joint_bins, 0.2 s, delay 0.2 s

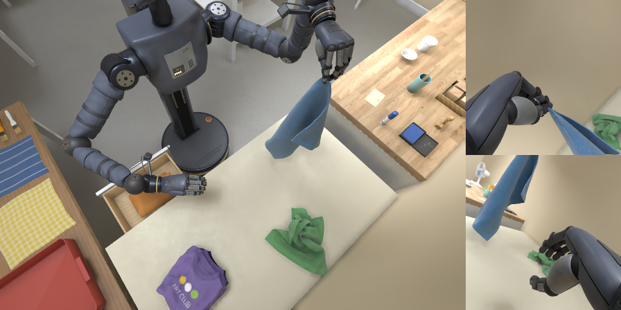R joints 13 62 -15 107 122 -36 -51, 524 -235 1002, 32 57 -75, 54 54 64, 44, tips 15 17 124, 21 76 125, 4 77 126, -12 77 121, -27 79 109. L joints 81 27 -17 96 52 -89 11, 616 186 1365, 54 -25 -81, -73 34 -59, 0, tips 13 -50 122, 22 -51 126, 3 -46 123, -13 -47 122, -28 -49 110. Torso joints 700. Base. Camera 780 -290 1839, -29 26 -92, 63 77 2

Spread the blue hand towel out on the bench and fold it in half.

128 128 128 128 128 128 128 117 128 128 128 128 128 128 128 128 128 128 128 128 128 128 128 128 128 128 128 128 128 128 0 128 128 128 128 128 128 128 128 128 128 128 128 128 128 128 128 128 128 128
